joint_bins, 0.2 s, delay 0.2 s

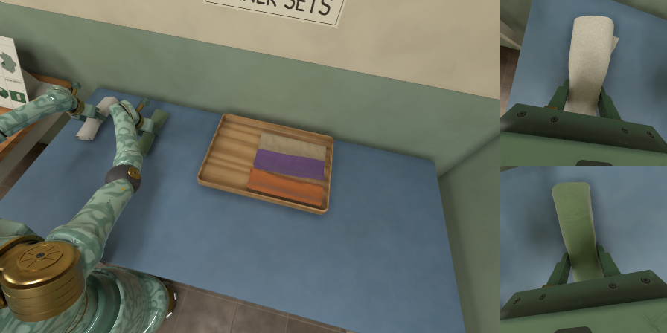R joints 66 -7 -43 40 42 -84 58, 686 -50 22, 40 -1 -92, -1 -100 1, 48. L joints 67 18 -56 54 62 -76 52, 702 200 22, 44 -1 -90, 0 -100 1, 48. Torso joints 288. Base. Camera 85 -574 874, 53 7 -85, 21 -98 5

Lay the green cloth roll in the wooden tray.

128 129 130 134 130 122 130 98 129 129 129 131 130 124 130 97 128 128 128 128
